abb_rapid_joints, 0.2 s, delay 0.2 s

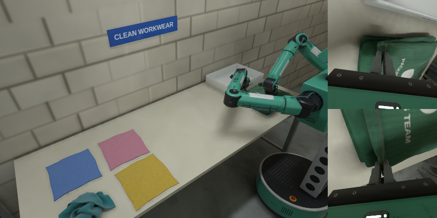R joints 130 -18 -112 103 -48 76 -82, 329 111 99, -1 -40 -92, 1 -92 40, 7. L joints 94 44 -92 107 105 -69 60, 562 112 96, -1 -41 -91, 0 -91 41, 6. Torso joints 507. Base. Camera -327 1483 1025, 69 -44 -58, -57 -82 -5
T_ROB_R: MoveAbsJ [129.8,-17.6,-112.2,103.0,-48.1,76.4,-82.5], vmax, fine, tool0;
T_ROB_R: g_MoveTo 7.0;
T_ROB_L: MoveAbsJ [94.0,44.2,-91.9,106.6,105.0,-68.8,59.8], vmax, fine, tool0;
T_ROB_L: g_MoveTo 5.7;
Set_torso [506.9];
Set_base [0.0,0.0,0.0];

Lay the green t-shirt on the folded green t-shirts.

T_ROB_R: MoveAbsJ [120.6,-19.9,-110.7,98.9,-55.1,80.4,-77.8], vmax, fine, tool0;
T_ROB_R: g_MoveTo 4.7;
T_ROB_L: MoveAbsJ [91.1,47.1,-93.1,107.0,103.4,-66.7,56.5], vmax, fine, tool0;
T_ROB_L: g_MoveTo 4.6;
Set_base [0.0,0.2,0.0];
